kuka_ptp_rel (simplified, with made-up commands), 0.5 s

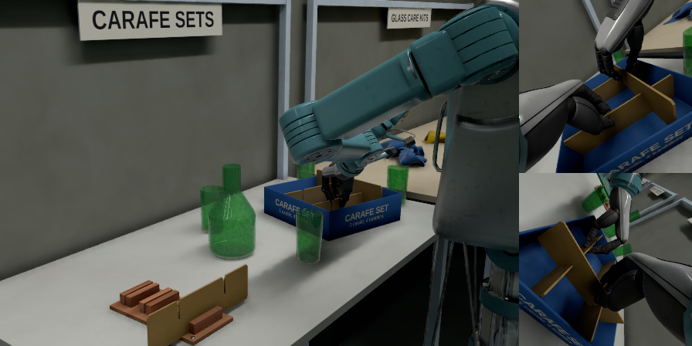R joints 98 47 -134 103 31 -7 26, 485 -184 90, 35 -3 -93, 27 96 7, 14, tips 15 32 124, 21 62 126, 4 61 125. L joints 64 13 -100 95 13 -57 95, 441 -87 61, 5 -28 -96, -95 28 -13, 0, tips 15 -40 123, 20 -52 125, 4 -52 125. Torso joints 381. Base. Camera -238 1151 506, 58 -77 -26, -80 -60 1

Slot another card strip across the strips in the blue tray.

R: PTP_REL {A1 -1.92, A2 1.44, A3 2.12, A4 2.58, A5 -1.49, A6 -2.93, A7 -0.25}
R: GRIP(13.9)
R: SET_thumb({thumb_x 0.0, thumb_y 1.5, thumb_z 1.2})
R: SET_index({index_x 0.0, index_y -2.0, index_z 0.0})
R: SET_middle({middle_x 0.0, middle_y -0.5, middle_z 1.1})
